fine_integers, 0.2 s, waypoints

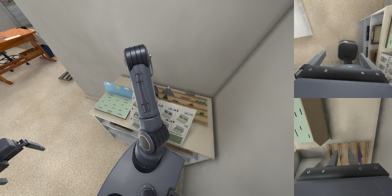R 412 -565 1009, 0 0 -100, 21 -98 0, 30. L 420 150 1153, 0 0 -100, 0 -100 0, 110. Base. Head -58 52. Camera 13 -65 1589, 33 -52 -79, -85 -53 0
41179,-56543,100889,31219,3331,70,3048,42010,14979,115272,-31401,3,36,11000,0,0,0,-10098,9015

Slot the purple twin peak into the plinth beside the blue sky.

37221,-59616,99405,31197,3311,25,3126,42033,15002,115265,-31406,1,16,11000,-3,-2,0,-10096,9014
